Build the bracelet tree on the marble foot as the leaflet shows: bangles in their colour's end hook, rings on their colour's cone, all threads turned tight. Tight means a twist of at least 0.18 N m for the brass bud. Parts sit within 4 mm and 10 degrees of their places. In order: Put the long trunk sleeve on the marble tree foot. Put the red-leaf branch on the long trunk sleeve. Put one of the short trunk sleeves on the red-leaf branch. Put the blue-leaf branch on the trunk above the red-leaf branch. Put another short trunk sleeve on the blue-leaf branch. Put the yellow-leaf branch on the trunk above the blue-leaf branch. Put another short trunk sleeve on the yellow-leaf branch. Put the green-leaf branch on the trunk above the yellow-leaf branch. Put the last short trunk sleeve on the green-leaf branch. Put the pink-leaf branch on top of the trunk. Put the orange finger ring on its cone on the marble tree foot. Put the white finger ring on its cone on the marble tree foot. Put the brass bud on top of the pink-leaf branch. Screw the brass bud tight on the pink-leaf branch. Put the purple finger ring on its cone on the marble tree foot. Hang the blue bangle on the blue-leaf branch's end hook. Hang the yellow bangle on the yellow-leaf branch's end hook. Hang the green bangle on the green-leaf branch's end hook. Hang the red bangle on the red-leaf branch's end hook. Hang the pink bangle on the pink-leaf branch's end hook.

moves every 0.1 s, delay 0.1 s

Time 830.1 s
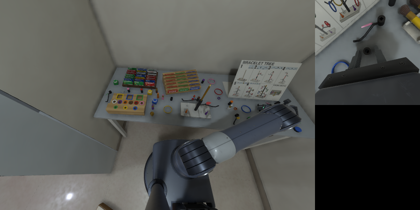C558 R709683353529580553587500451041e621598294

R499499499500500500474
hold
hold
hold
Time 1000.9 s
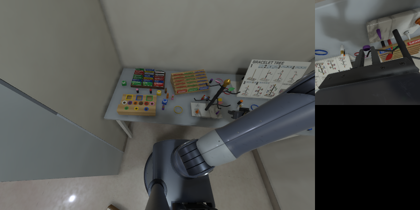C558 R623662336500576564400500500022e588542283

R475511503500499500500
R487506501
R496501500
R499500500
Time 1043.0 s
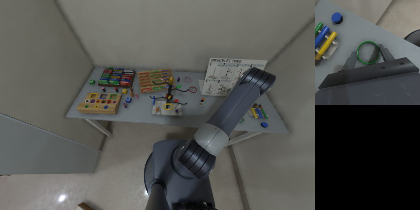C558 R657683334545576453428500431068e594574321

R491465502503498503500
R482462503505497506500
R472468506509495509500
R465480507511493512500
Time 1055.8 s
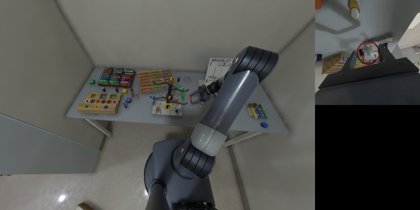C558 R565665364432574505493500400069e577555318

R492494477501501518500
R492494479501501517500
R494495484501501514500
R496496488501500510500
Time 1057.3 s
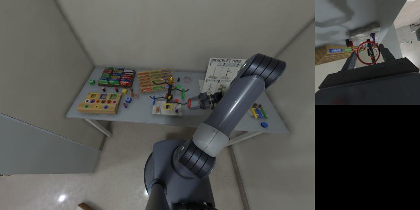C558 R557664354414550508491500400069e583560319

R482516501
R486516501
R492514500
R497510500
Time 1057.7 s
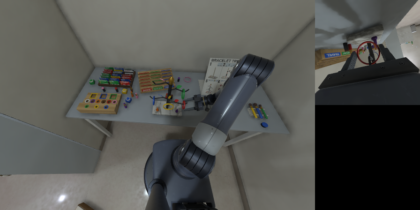C558 R550671355414550508491500400069e582564323

R499505499
hold
R500500499
hold
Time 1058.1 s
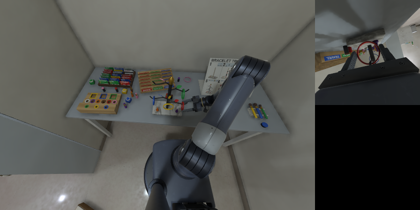C558 R549673355414550508491500400069e582565324

R500500500500500500515
hold
hold
hold
R501498499
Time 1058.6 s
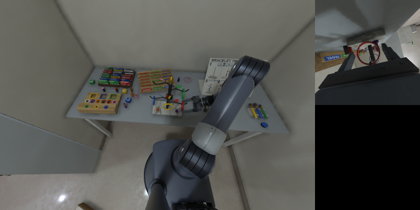C558 R549673355414550508491500400084e582565324

R509494498
R518487498
R521475503500505499500
R519464508500510497500
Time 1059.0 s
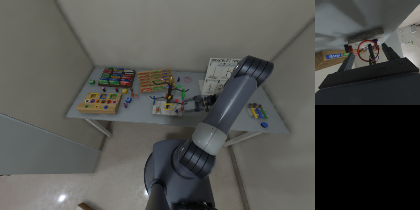C558 R553670355414550508491500400084e583564322

R513457512499514496500
R507458516499516496500
R505464522499517496500
R506474528499517496500
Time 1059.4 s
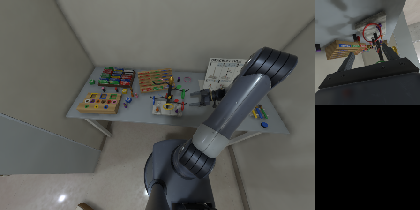C558 R560653360420555524472500404084e578550311

R506487533498517496500
R507496538498517496500
R507504542498517497500
R508511544498518497500
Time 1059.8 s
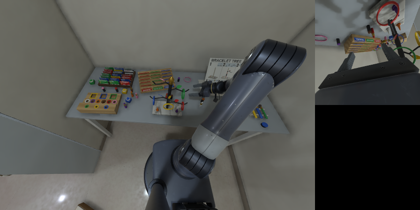C558 R563646375432561541448500415084e572544308

R508515546498518496500
R508517548498518496503
R508518547497517497500
R509519548497518497500
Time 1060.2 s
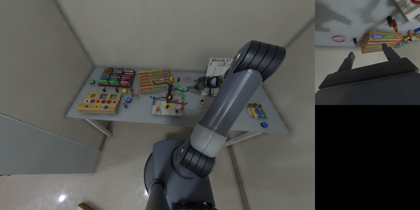C558 R567653397450566556425500434087e569551318

R509519548497518497500
R509519547497518497500
R509518547496518497500
R509518546496518497500
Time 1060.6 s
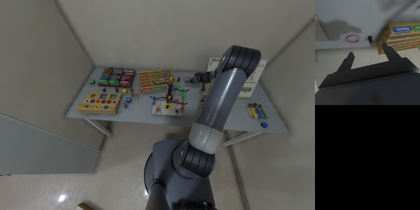C558 R570660416466570563412499453087e567557326

R509517544497517498500
R508517542497516498500
R506513534497513499500
R504509523498509499500
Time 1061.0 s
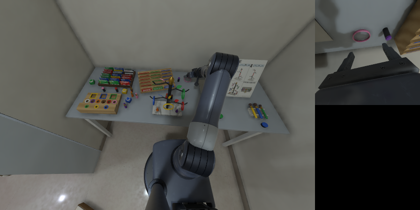C558 R574668436485575564403500477087e563569336

R503505512499505499500
hold
hold
R500500499
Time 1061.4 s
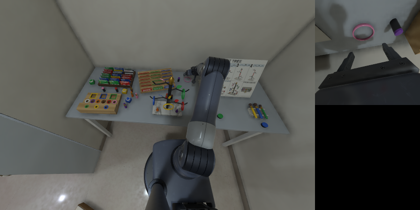C558 R575671442491577564401500486087e562575340

hold
hold
hold
R500507499
R500515499
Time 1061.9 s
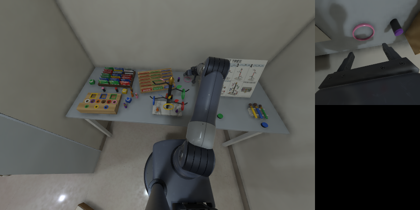C558 R575671442491577564401500486087e562575340

R500521499
R500523499
R500521499
R500517500
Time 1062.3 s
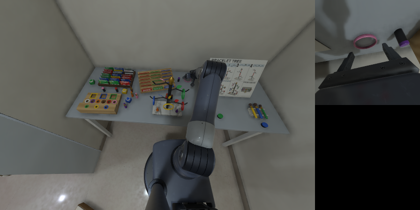C558 R575682442491577564401500486087e563582343

R500509499
R500502499
hold
R500499499500500500478
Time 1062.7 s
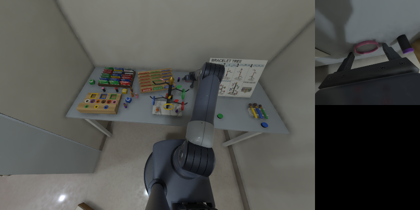C558 R575685442491577564401500486087e563584343

hold
hold
hold
hold
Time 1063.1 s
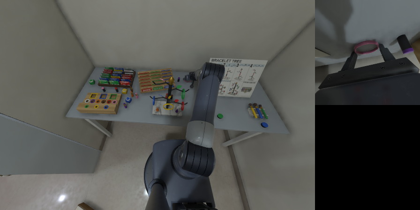C558 R575685442491577564401500486069e563584343

hold
R500499499500500500495
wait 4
R500487499500500500504
R499473499
R492463495497499499500
R482460490494497498500
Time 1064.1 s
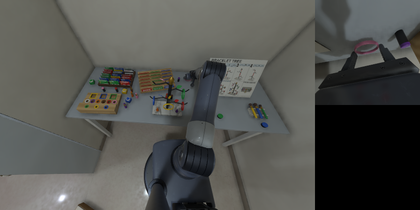C558 R575677442491577563401500486069e561577341

R470463483491495496500
R461469478488493495500
R457473476487492494500
R458474476487492493500
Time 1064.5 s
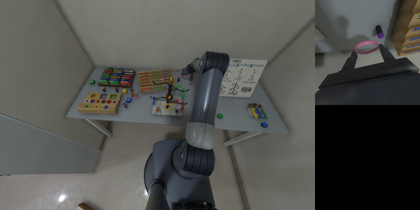C558 R563663436491585553402503479069e554566336

R457473477487492492500
R457473477487492492500
R457473476488492491500
R459474476488491491500
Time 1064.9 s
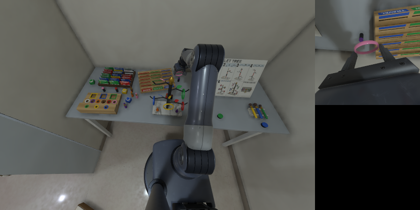C558 R544652426496594534406509466069e543557331

R459473477489491491500
R458472477489491490500
R459472476489491490500
R460473475490491490500
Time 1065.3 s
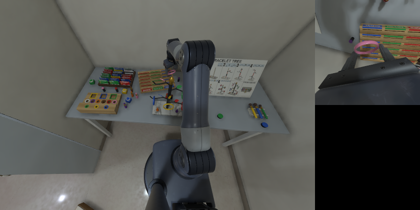C558 R526640416507598518414515452069e531552327

R462474473490490489500
R463474471490490488500
R465475467491490488500
R466475464492490488500
